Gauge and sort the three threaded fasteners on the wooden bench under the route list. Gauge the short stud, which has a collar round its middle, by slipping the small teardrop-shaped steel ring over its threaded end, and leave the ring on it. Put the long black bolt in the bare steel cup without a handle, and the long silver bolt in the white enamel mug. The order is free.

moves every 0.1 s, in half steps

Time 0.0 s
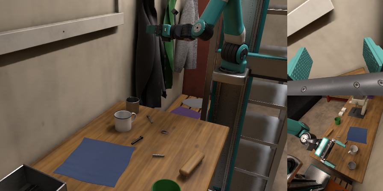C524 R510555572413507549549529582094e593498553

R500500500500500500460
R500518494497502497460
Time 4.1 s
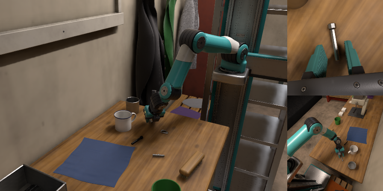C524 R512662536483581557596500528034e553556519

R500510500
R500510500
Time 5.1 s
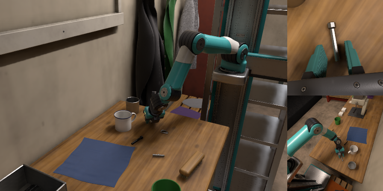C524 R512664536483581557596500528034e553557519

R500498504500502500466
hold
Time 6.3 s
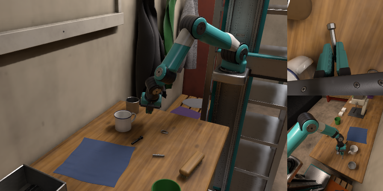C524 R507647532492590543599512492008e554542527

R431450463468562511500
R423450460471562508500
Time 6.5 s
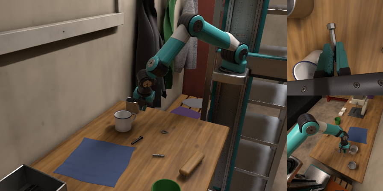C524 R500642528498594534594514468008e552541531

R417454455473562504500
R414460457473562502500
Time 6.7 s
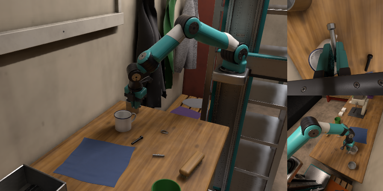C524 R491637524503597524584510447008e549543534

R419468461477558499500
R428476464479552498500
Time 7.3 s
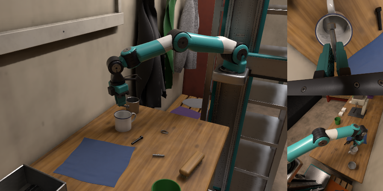C524 R476632517511599508558500419008e540560539

hold
hold
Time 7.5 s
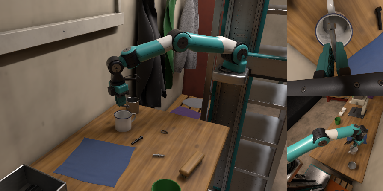C524 R476632517511599508558500419008e540560539

R499506502492500510500
R501514503485500520500
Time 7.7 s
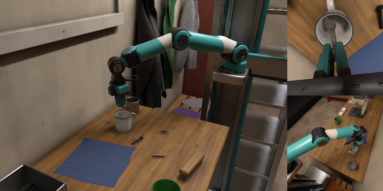C524 R475633517506600505558500419008e540558540

R504516506477500530500
R505522504476500533500
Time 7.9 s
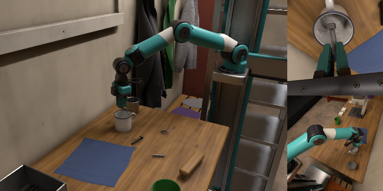C524 R476635517495600496558500419008e542549543

R504528506478502528500
R503542503486500518500
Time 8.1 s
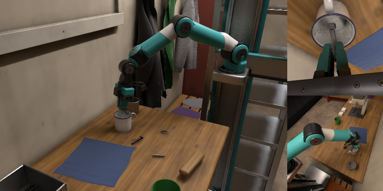C524 R476639518485598489558500418008e543544545

R501554503494500509500
R502562501
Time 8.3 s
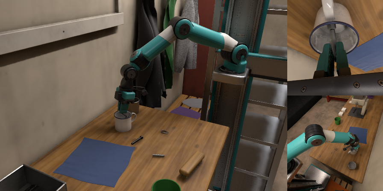C524 R476645518483598488558500419008e542546545

R500552500
R500534500
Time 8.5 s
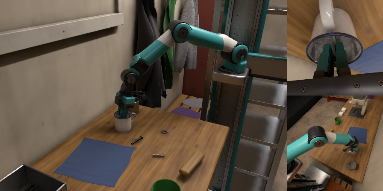C524 R476650518483598488558500418008e541550545

R502526501
R500522500
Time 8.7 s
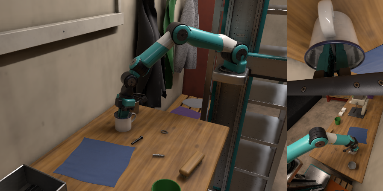C524 R476652518483598488558500418008e540552545

R500514500
hold
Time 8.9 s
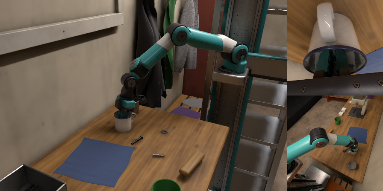C524 R476654518483598488558500418008e540554544

hold
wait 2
R500498500500500500510
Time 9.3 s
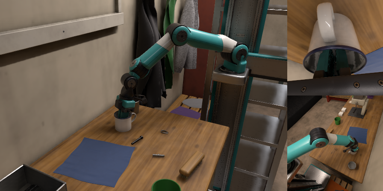C524 R476654518483598488558500418008e540554544

R500500500500500500507
hold
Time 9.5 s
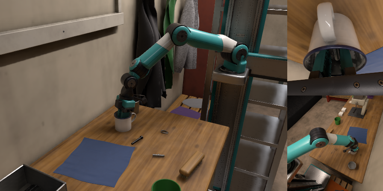C524 R476654518483598488558500418016e540554544

hold
hold
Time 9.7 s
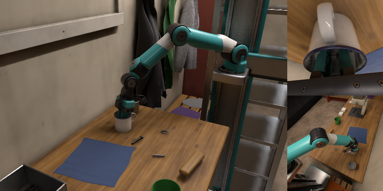C524 R476654518483598488558500418015e539554544

hold
hold
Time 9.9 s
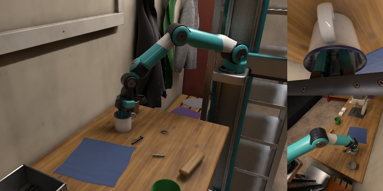C524 R476654518483598488558500418015e539554544

R500470500
R501440498497502501500
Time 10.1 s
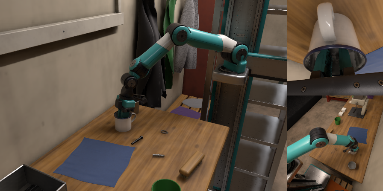C524 R476652518483598488558500419015e540552545

R505428493494516500500
R512442486490536498500
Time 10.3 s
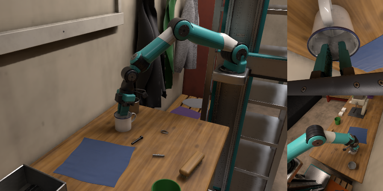C524 R477646518482598487556499417015e542546545

R522456472483560495500
R529470464474578494514
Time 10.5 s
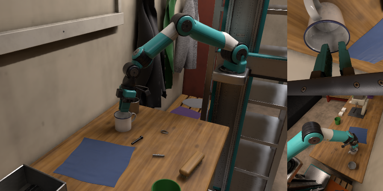C524 R479639515481597485535492407015e544542545

R530484463471586492500
R528490464470586490500
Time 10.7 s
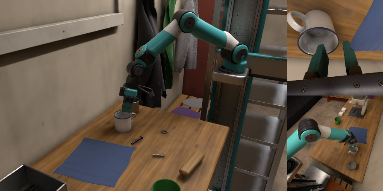C524 R482637511478596481504481402029e547538544

R526496463467586486500
R528500462465586486500
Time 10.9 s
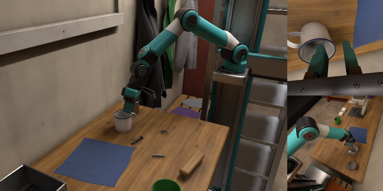C524 R485637507475594477472470409029e548536542

R530508463466586484500
R530516463464586483500
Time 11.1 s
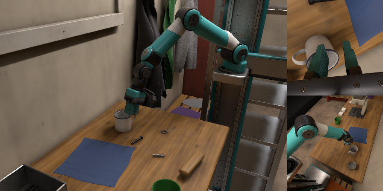C524 R487637504473593474451464421029e550535541

R526524467463586481500
R519528475461582478500
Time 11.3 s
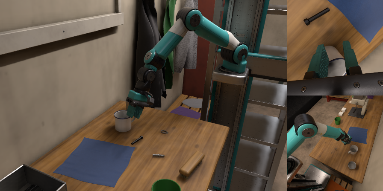C524 R491640499470590470422458453029e550536539

R515530478460582477500
R514532482458582476500
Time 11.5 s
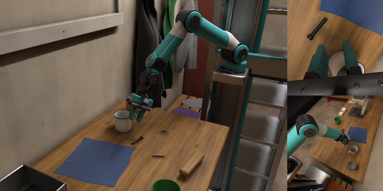C524 R492642497468589467411460477029e550538538

R511536483459580475500
R510538485457576472500
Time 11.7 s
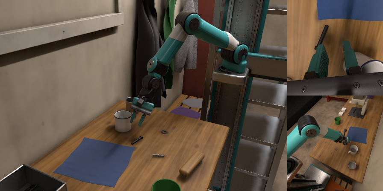C524 R494647495465586463406470519029e549540537

R510538485459570473500
R509534489464560477500
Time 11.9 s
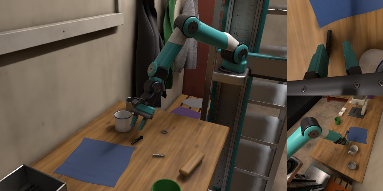C524 R495651493463584459413484546029e548543536

R508526490473544482500
R505518493481530488500
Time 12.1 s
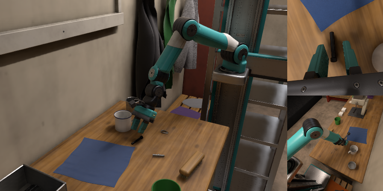C524 R495654492462582457422496562029e547546535

hold
hold
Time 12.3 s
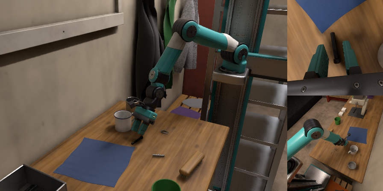C524 R496655492461581456426500567029e547547535

R502500501500500500500
hold
R500500500
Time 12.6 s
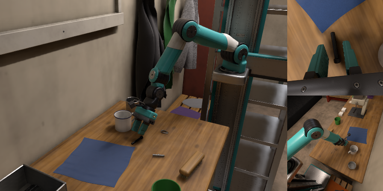C524 R496655492461581456426500567029e547547535

R500502500
R507514505
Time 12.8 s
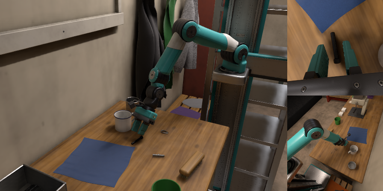C524 R496655492461581456426500567029e547547534

R516526509
R515530506
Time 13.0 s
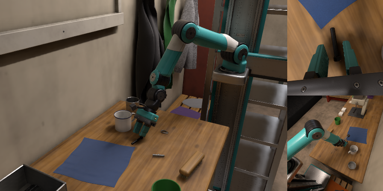C524 R498659493461581456426500567029e546548534

R507524503
R504522502
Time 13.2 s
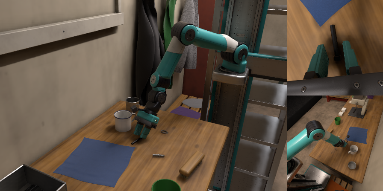C524 R498662493461581456426500567029e545550534

R502518501
R500510500
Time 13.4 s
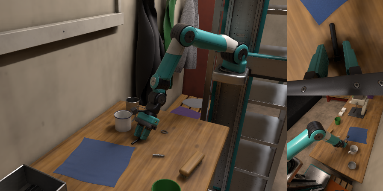C524 R498663493461581456426500567029e545552534

R500504500
hold
R500500500500500500470
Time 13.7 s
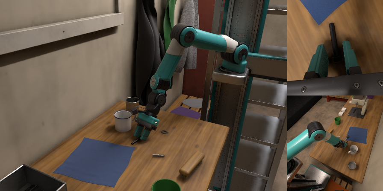C524 R498664493461581456426500567029e545553534

hold
hold
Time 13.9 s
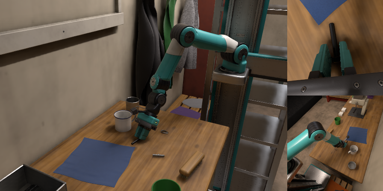C524 R498663493461581456426500567015e545552534

hold
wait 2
R500472504503498499500
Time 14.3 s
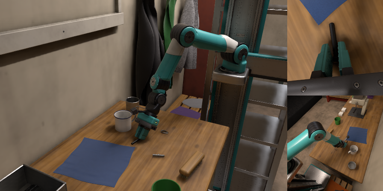C524 R498663493461581456426500567014e545552534

R498440514508490501500
R494418536520472504500
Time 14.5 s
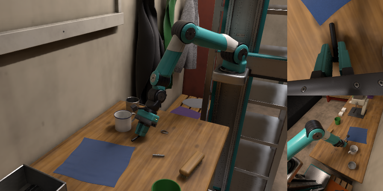C524 R498657494462582457424498564014e546547535

R489414558531452504500
R486418578535442503500
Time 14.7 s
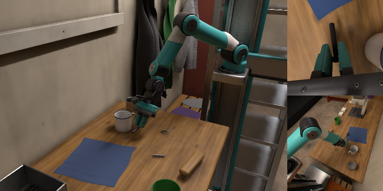C524 R497648500467586460414490550014e548539540

R483432590536438502500
R480452604534432501500
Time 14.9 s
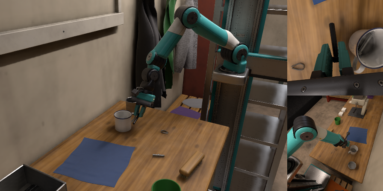C524 R496642507473589464407485534014e549533547

R477472609531430498500
R477486616529430497500
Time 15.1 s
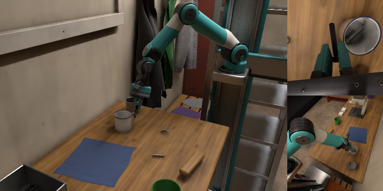C524 R493638521484594471401483500014e548531553

R478494618526432495500
R477498620522432494500
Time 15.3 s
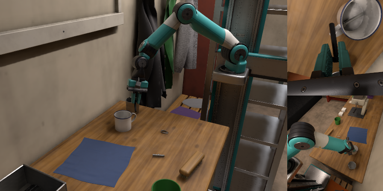C524 R491637534492597477405486474014e546531559

R476494618519432490500
R477488609517436490500
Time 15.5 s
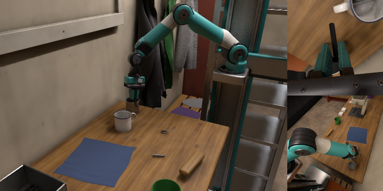C524 R489636543498598481411489456014e544533565

R480486598513444490500
R487486570507460492500
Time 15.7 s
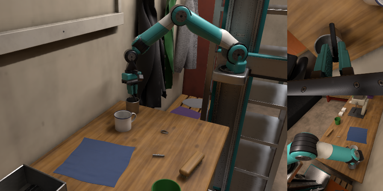C524 R487634557506599488426496433014e543535569

R491490548505474493500
R495494522503486497500
